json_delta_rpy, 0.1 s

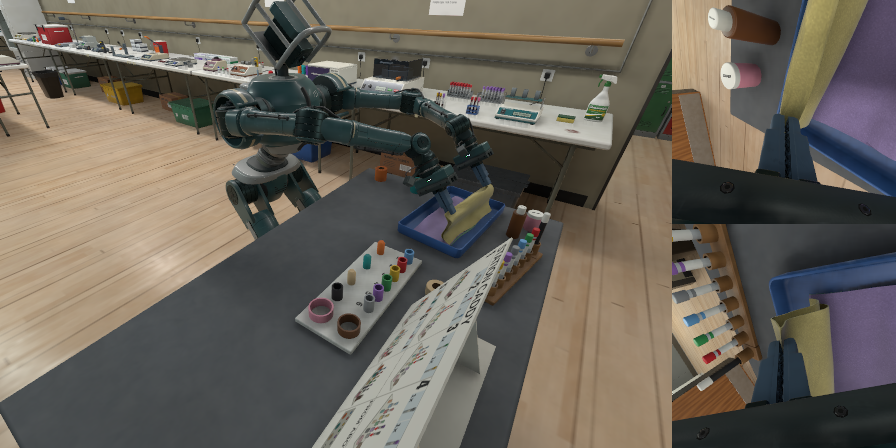R 682 44 844, 64 2 -77, -77 0 -64, 2. L 685 294 847, 65 1 -76, -76 0 -65, 2. Base. Camera 995 -794 1333, -56 62 -55, 74 67 1

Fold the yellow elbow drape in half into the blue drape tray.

{"right": {"position": {"x": -3.0, "y": -0.1, "z": -5.7}}, "left": {"position": {"x": -2.2, "y": 0.2, "z": -5.9}, "grip": 0.04}}
